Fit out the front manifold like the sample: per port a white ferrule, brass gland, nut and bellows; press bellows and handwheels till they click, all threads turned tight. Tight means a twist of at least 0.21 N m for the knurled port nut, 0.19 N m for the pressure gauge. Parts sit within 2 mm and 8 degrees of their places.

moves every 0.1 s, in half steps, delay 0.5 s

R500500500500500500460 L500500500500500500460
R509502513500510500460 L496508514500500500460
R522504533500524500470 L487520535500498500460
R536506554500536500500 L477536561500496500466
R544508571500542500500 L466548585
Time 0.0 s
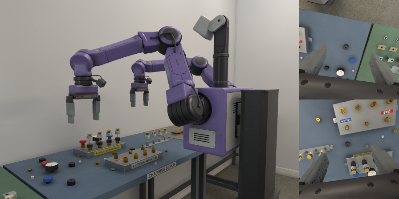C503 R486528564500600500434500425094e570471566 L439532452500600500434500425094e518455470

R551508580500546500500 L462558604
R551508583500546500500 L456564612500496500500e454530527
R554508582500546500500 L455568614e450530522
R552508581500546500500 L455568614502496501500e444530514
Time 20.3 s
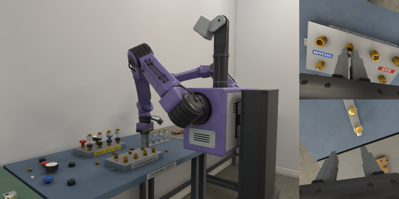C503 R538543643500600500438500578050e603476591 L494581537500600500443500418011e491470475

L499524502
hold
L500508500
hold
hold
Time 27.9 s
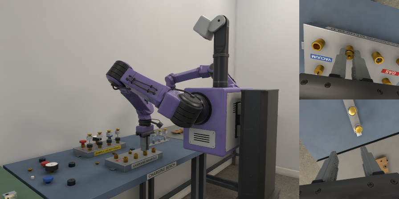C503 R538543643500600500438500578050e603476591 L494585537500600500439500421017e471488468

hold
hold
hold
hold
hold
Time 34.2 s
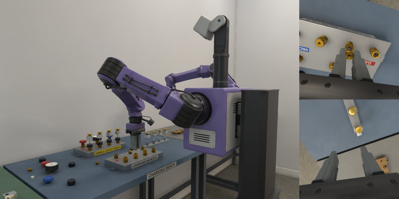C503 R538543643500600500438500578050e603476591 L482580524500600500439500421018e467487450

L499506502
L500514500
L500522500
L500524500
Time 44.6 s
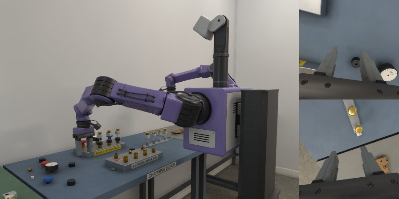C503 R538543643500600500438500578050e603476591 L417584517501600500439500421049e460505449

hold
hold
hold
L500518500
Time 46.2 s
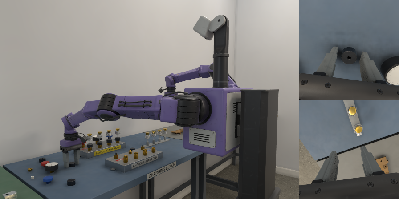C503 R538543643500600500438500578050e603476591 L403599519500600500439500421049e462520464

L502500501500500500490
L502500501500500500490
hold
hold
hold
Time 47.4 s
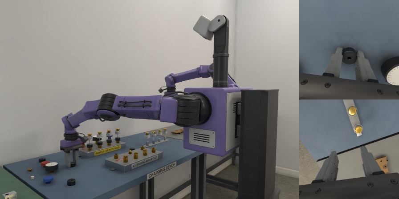C503 R538543643500600500438500578050e603476591 L403598519500600500439500421031e462520463

L628454508499492497500e507436448
L628458508499492497500e511442457
L628460508499492497500e513446468
L629462509499492497500e515450474
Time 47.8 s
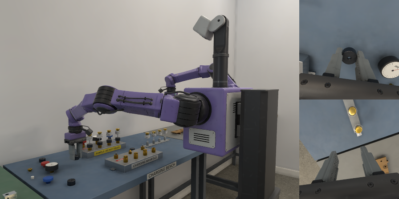C503 R538543643500600500438500578050e603476591 L412587520499600500442500419031e460509454

L632468509499492497500e515454484
L632476509e517456492
L634484510498494499500e516462501
L634492510498492499500
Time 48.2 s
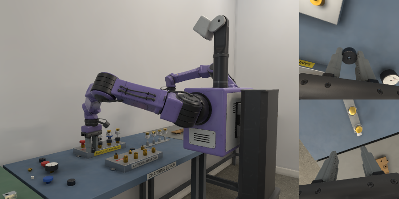C503 R538543643500600500438500578050e603476591 L430581521499600500445500417031e461501447

L631496511500492500500
L625500509501492498500
L609510508501492498500
L587522506499492497500e509488530
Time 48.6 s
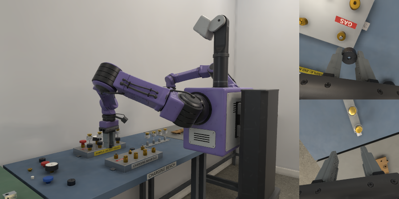C503 R538543643500600500438500578050e603476591 L452576522500600500448500414031e463492444

L556532502499494497500
L528532501499494497500
L510524499
L503512499
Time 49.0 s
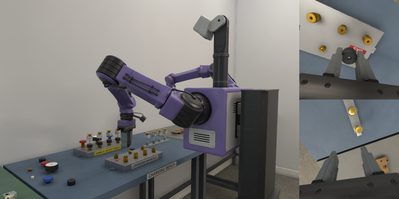C503 R538543643500600500438500578050e603476591 L473575523499600500452500412031e467486446

hold
hold
hold
hold
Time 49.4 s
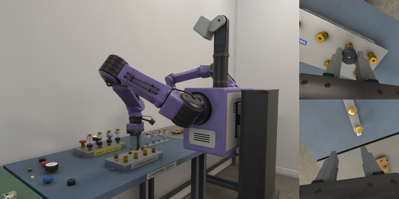C503 R538543643500600500438500578050e603476591 L483580524500600500456500410031e468485451

L499510502
L497520501
L498528499
L500526500
L500518500
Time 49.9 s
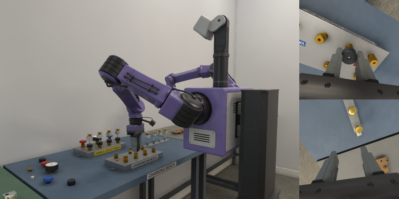C503 R538543643500600500438500578050e603476591 L483581524500600500456500410031e468485452

hold
hold
hold
hold
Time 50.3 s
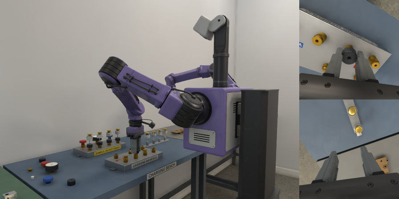C503 R538543643500600500438500578050e603476591 L482585524500600500456500410031e467487453

L500502500502544501500e489520491
L500502500502588501500
L500502500502622501500e477544480
L500502500500632500500
L500502500500636500500e479546484
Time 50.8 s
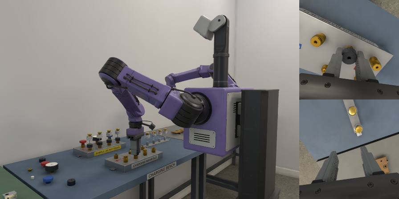C503 R539543643500600500438500578050e603476591 L482585524500600500456500410031e467487454

L500502500500638500500
L500502500500638500500e482546484
L500502500500638500500
L500502500500638500500e486546489
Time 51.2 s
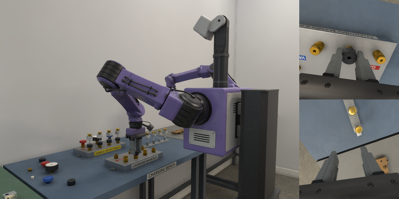C503 R538543643500600500438500578050e603476591 L482585524500600500420500440031e464492451

L500502500502638501500
L498502499502638501500
L498502499502638501500e492536490
L498502499502638501500
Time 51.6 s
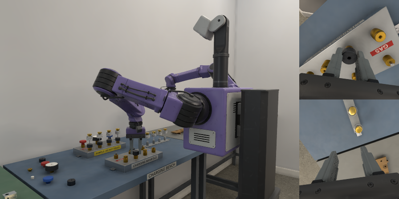C503 R538543643500600500438500578050e603476591 L483585524500600500401500515031e461499449

L498502499502638501500e494536494
L498502499502638501500
L498502499502638501500e495534492
L498502499502638501500
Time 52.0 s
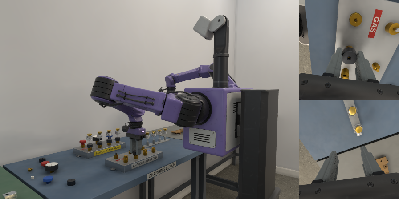C503 R538543643500600500438500578050e603476591 L483585524500600500433500575031e460504447

L498502499502638501500e495540492
L500502500502638501500
L500502500502638501500
L500502500500636500500e497534493
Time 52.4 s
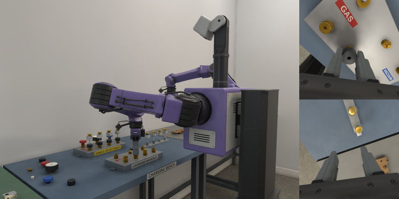C503 R539543643500600500438500578050e603476591 L483585524500600500507500600031e459509446

L500502500500636500500
L500502500500638500500
L500502500500630500500e499526494
L500502500500594500500
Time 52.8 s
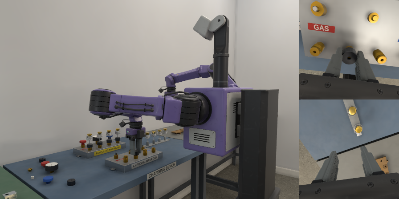C503 R538543643500600500438500578050e603476591 L483585524500600500582500557031e458516445

hold
hold
hold
L500502500500502500500
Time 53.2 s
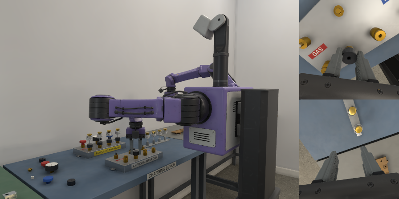C503 R538543643500600500438500578050e603476591 L483585524500600500600500492031e458520444

hold
hold
hold
L500502500500498500513
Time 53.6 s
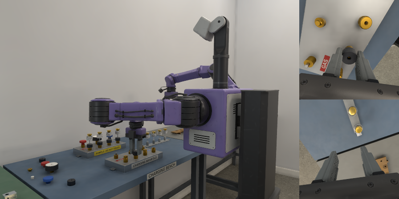C503 R538543643500600500438500578050e603477590 L483586524500600500588500453031e458522444

hold
hold
L500500500
L500500500500476500500
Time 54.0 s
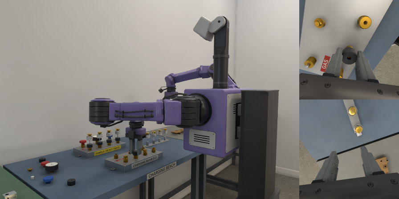C503 R538543643500600500438500578050e603477590 L483586524500600500588500452031e458522444

L500500500500436500500
L500500500500396500500e501480503
L500500500500374500500
L500500500500368500500
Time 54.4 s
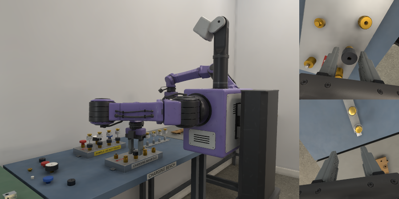C503 R538543643500600500438500578050e603477590 L482586524500600500588500452044e458522444

L500498500500366500500e502470504
L500498500500364500500
L500498500500364500500e502474504
L500500500500364500500
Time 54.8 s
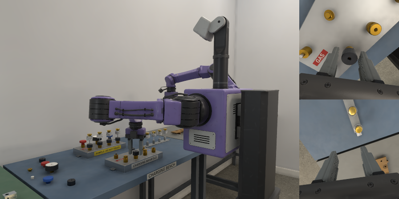C503 R538543643500600500438500578050e603477590 L482586524500600500599500489044e458520444

L500500500500364500500
L500500500500364500500e504470505
L500500500500364500500
L501500498501364498500e506474506
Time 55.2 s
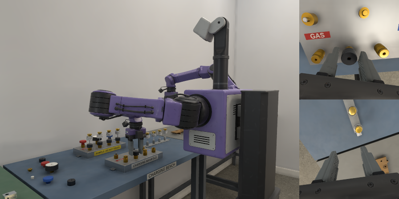C503 R538543643500600500438500578050e603478590 L482586524500600500579500562044e458515445

L501500498501364498500
L500498500500366500500e507468507
L500498500498366499500
L500500500498366499500e510466511
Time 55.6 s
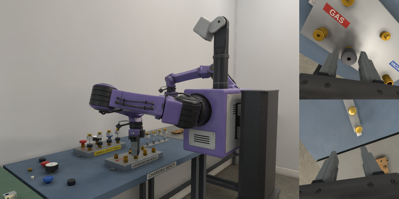C503 R538543643500600500438500578050e603477590 L482586524500600500512500599044e459510446

L500500500500364500500
L500500500500364500500e512464510
L500500500500364500500
L500500500501364498500e516462512
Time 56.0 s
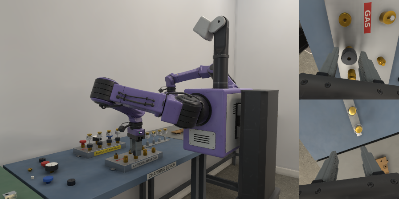C503 R538543643500600500438500578050e603477590 L483586524500600500431500573044e461503448

L500498500500364500500
L500498500500364500500e521460516
L500500500500364500500
L500500500501366498500e524460518
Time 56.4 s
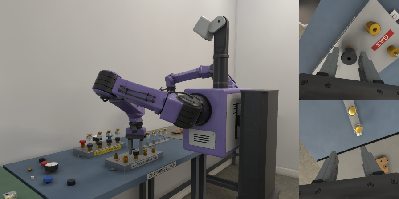C503 R538544643500600500438500578050e603477590 L482586524500600500401500512044e462498449

L498500499501366498500
L498498499500388500500e524464518
L500500500500430500500
L500500500500468500500
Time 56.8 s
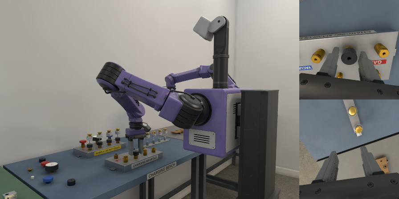C503 R538544643500600500438500578050e603477590 L483586524500600500421500438044e465491452

hold
hold
hold
L500498500500500500460
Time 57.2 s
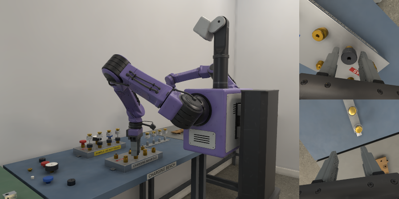C503 R538543643500600500438500578050e603477590 L482586524500600500481500402044e470484455

L500498500500500500460
L500500500500500500470
hold
L500500500500508500500
